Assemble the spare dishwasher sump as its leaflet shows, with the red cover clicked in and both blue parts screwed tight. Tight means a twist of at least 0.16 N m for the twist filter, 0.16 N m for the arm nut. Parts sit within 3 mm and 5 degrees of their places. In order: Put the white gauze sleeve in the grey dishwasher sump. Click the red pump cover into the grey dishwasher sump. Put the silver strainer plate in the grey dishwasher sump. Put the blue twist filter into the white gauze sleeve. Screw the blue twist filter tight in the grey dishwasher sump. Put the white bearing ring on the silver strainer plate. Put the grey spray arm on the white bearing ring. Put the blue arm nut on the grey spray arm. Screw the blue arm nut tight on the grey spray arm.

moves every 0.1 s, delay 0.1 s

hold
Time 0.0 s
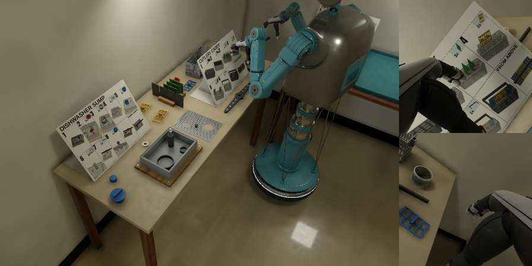C545 R623756735500600500431500573096t515488623i521606624m504606625e688757696 L568752655500600500569500427096t515512623i523394624m506394625e589758590

hold
Li501500500
Li502500500m501500500
Li502500500m502500500
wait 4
L499500499i500502501
L495498492500501500500t500495501i500509501m500506500
L489496483500502500500t500489501i500514501m500512500
L481493470500504500500t500488501i501512500m500512500e487494471
L474492460500506500500t500487500i501510500m500512500e477485451
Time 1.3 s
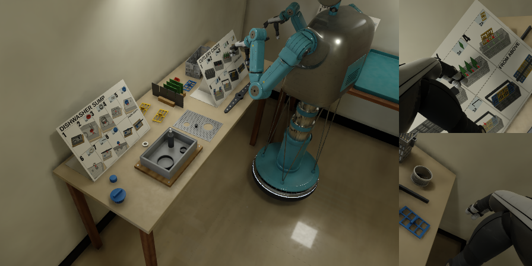C545 R623756735500600500431500573096t515488623i521606624m504606625e688757696 L565751651500600500568500426089t515506624i523404626m506400625e588758588

L469490453500507500500t500488500i500511500m500512500e473473433
L466488449500507500500t500488500i500511500m500512500e478463423
L465487448500507500500t500488500i500511500m500512500e489460427
L465487449500508500500t500489500i500512500m500512500
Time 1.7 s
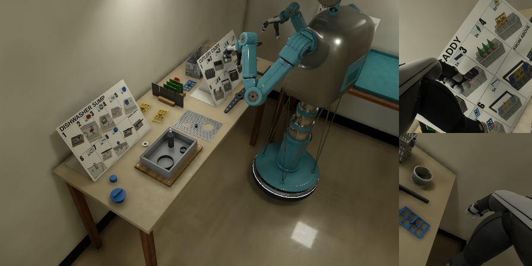C545 R623756735500600500431500573096t515488623i521606624m504606625e688757696 L552747632500600500560500420058t515491624i524419626m506416625e577748561

L461487452500508500500t500490500i500512500m500512500
L456488455499508500500t500491500i500506500m500507500
L451489461499508500500t500492500i500504500m500505500
L446490468499508500500t500497500m500504500
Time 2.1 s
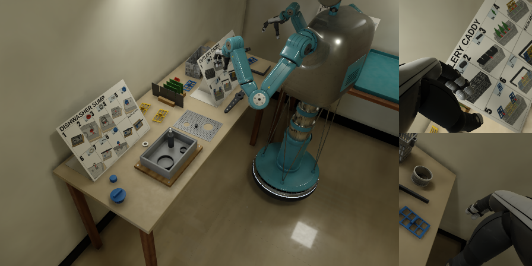C545 R623756735500600500431500573096t515488623i521606624m504606625e688757696 L535741612500600500550500413032t515478625i524432626m506430625e577738546

L441491479500508500500i500502499m500502499
L440492490500508500500t500492498i499504499m500505499
L443495500499508501500t500498500i500499500m501500500e467468515
L449497506499506501500i500499500
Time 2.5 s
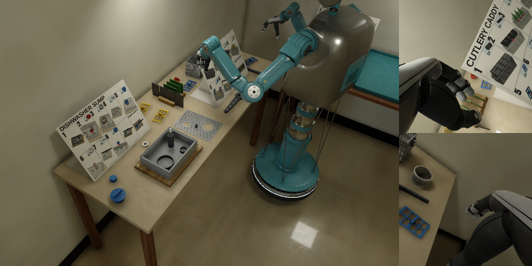C545 R623756735500600500431500573096t515488623i521606624m504606625e688757696 L510737603501600501539500408023t515473624i524435625m506434625e566726546

L462498509500504501500
L475498508500503501500
L488500505
L496500502
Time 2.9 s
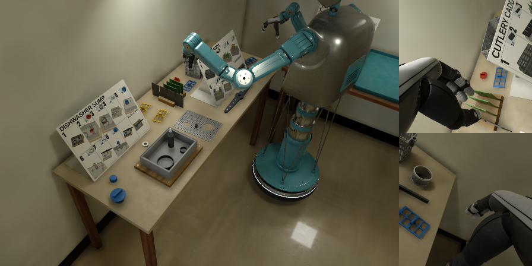C545 R623756735500600500431500573096t515488623i521606624m504606625e688757696 L493736606501600500532500405023t515472624i524434625m507434625e556717555

hold
L500500501
hold
hold
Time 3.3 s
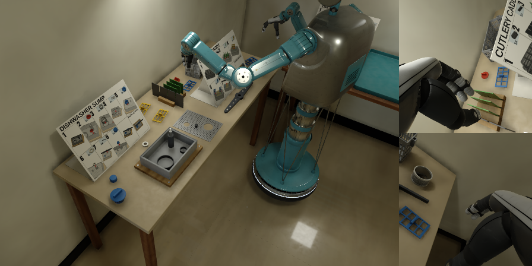C545 R623756735500600500431500573096t515488623i521606624m504606625e688757696 L492736607500600500531500405023t515472625i524434625m507434625e555716556

Ri501500500m501500500
Ri502500500m502500500
Ri502500500
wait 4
R500501500 L500501500
R500505500e500505500 L500506500e500505499
R500514500e499514500 L499514500e499513499
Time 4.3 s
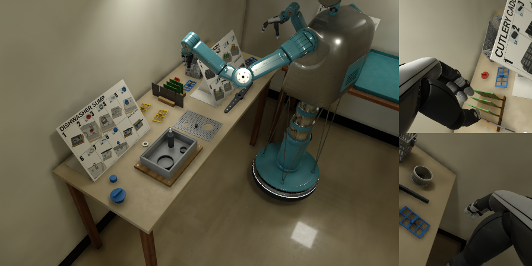C545 R623756735500600500431500573096t515488623i523605624m506606625e688757696 L492736607500600500532500405023t515472625i524434625m507434625e555716556

R500522500e499522500 L499522500e499520499
R499526501e500525499 L499526501499500500500e500523498
R500526500e500524499 L500526500e500523498
R500523500e499523500 L500523500e500522498
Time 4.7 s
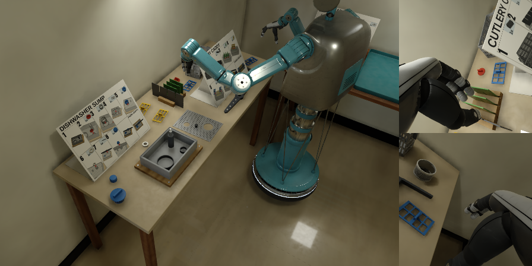C545 R623766735500600500431500573096t515488623i523605624m506606625e688765695 L492746607500600499531499405023t515472625i524434625m507434625e555724555

R500520500e497522501 L500520500e499521498
R500515500e494521504 L500514500e498519498
Re494514504 L501507499501500500500e499513498
hold
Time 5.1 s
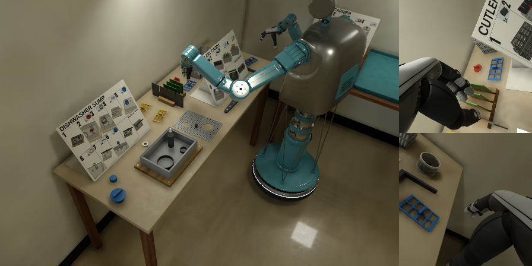C545 R623774735500600500431500573096t515488623i523605624m506606625e687775696 L492754607500600499532499405023t515472625i524434625m507434625e555733554

hold
hold
hold
hold
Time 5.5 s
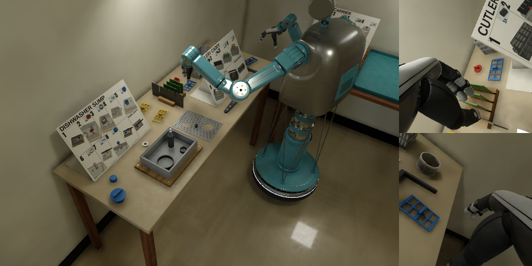C545 R623774735500600500431500573096t515488623i523605624m506606625e686776696 L492754607500600500532500405023t515472625i524434625m507434625e555734554

B504506502
B512518506
B521530511
B526538513
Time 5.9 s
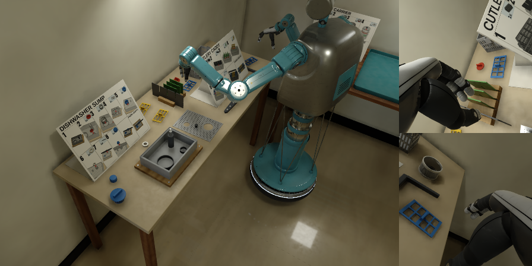C545 R617774733500600500430500572096t515488623i523605624m506606625e682776696 L487753604500600500533500405023t515472625i524434625m507434625e551734552

B527540513
B523534512
B515522508
B506508503
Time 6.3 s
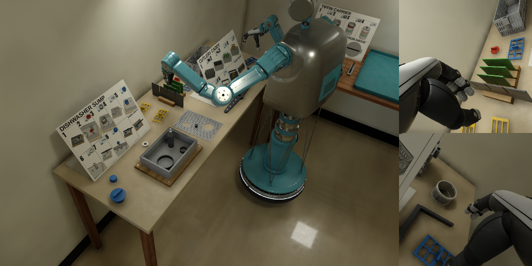C545 R592774728500600500428500569096t515488623i523605624m506606625e659776693 L467754593500600500536500407023t515472625i524434625m507434625e534734544

hold
hold
hold
hold
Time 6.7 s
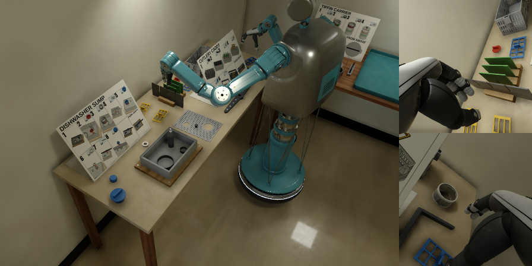C545 R591774728500600500428500569096t515488623i523605624m506606625e656776693 L467753593500600500536500407023t515472625i524434625m507434625e532734543

hold
hold
hold
R498500500500499500500i500498501
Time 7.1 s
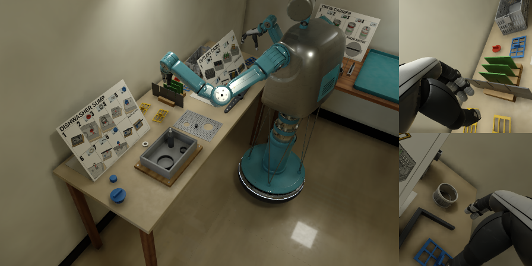C545 R591774728500600500428500569096t515488623i523605624m506606625e656776693 L467754593500600500536500407023t515472625i524434625m507434625e532734543

R491501504500495500500t500504501i500495501m500495500e500496510
R480503508500490500500e501491522
R466506513500483500500t500504501m500496500e499483536
R455508518500476500500t500506501i500498500e494476542
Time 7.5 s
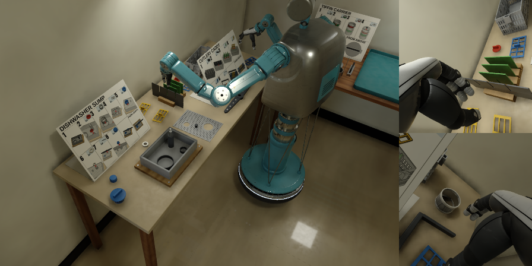C545 R585775730500600500421500561095t515492624i523600625m506602625e656774697 L467754593500600500536500407023t515472625i524434625m507434625e532734543

R447509522500471500500t500501500i501500500e482471537
R444510524499469501500
R446512521499469502500i500501500e468465522
R453514518500472502500e469463518
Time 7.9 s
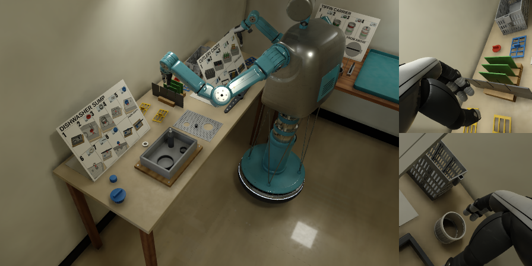C545 R563779740502600500403502523092t515494624i524600625m506601625e649762713 L467754593500600500536500407023t515472625i524434625m507434625e532734543

R467515514500483502500e476474509
R481515508e485488500
R491510503
R497503500501500501500
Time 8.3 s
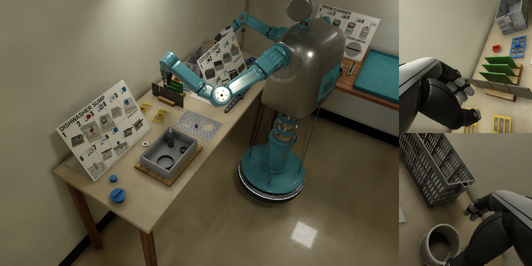C545 R551785745501600499400501502093t515493624i524600625m506601625e638751717 L467754593500600500536500407023t515472625i524434625m507434625e532734543

hold
hold
R501508500
R502517499t500504500i500497500m500497500
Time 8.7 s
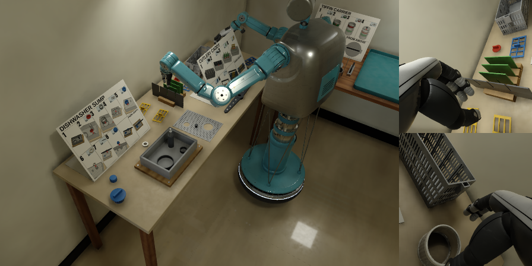C545 R551786745500600500400500502093t515493624i524600625m506601625e638751717 L467754593500600500536500407023t515472625i524434625m507434625e532734543

R502522499t500506500i500495500m500495500
R501522499t500506500m500495500
R500521499t500505500i500496500m500495500
R500518499t500506500i500496500m501495500
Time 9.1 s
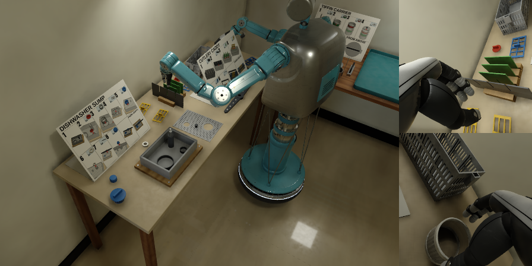C545 R552795745500600500400500502081t516500624i523595625m506596625e639753715 L467754593500600500536500407023t515472625i524434625m507434625e532734543

R500511500t500506500i500496500m501495500
Rt500505500i500496500m500495500
Rt500505500i500496500m500495500
Rt500505500i500496500m500495500
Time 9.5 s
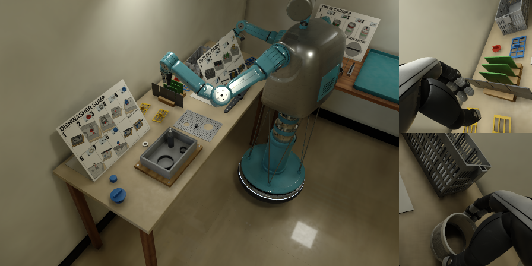C545 R552799745500600500400500502069t516506624i523590625m506590625e639754714 L467754593500600500536500407023t515472625i524434625m507434625e532734543

Rt499500500i501500500m500499500
R500500500t500505500i500498500m500498500
Rt500511500i500496500m500496499
Rt501515499i499494500m500494499
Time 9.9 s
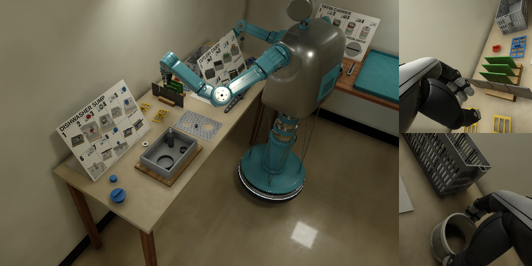C545 R552799745500600500400500502067t515507624i524589625m507588625e639754714 L467754593500600500536500407023t515472625i524434625m507434625e532734543

hold
Rt501514499i499492500m500492499
R500498500
R500490500
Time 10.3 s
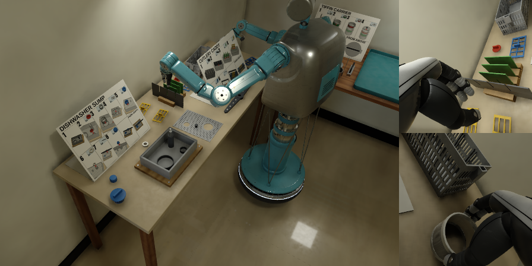C545 R552799745500600500400500502065t515508624i524589625m507588625e639754714 L467754593500600500536500407023t515472625i524434625m507434625e532734543

R502481500
R514475499500502500500
R528474497500504500500
R543476496500507500500
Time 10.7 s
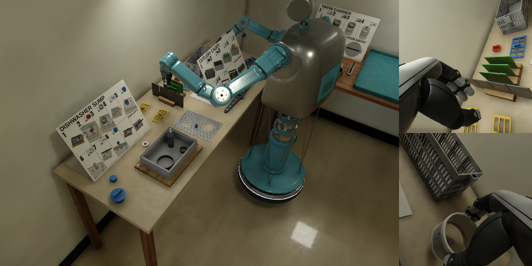C545 R555790744500600500400500504065t515508624i524589625m507588625e641755716 L467754593500600500536500407023t515472625i524434625m507434625e532734543

R554479495499510500500
R560482494499511499500
R561484494499511499500
R556485494500510499500
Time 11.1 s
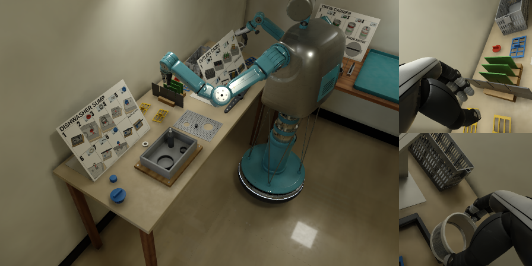C545 R578781741499600500402499519065t515508624i524589625m507588625e660763717 L467754593500600500536500407023t515472625i524434625m507434625e532734543

R550487495500509499500
R538490496499507499500
R526494498499505499500
R513497499
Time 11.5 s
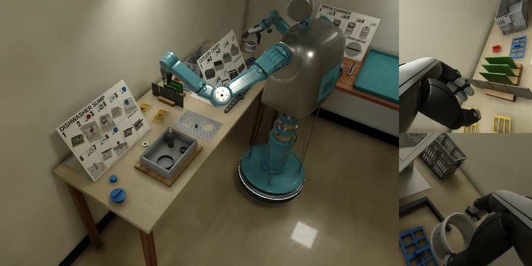C545 R597776739499600501405499530065t515508624i524589625m507588625e678766716 L467754593500600500536500407023t515472625i524434625m507434625e532734543

hold
hold
hold
B498502497
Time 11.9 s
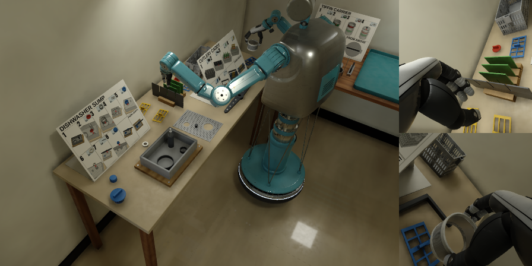C545 R599776739500600500405500532065t515508624i524589625m507588625e680766716 L467754593500600500536500407023t515472625i524434625m507434625e532734543

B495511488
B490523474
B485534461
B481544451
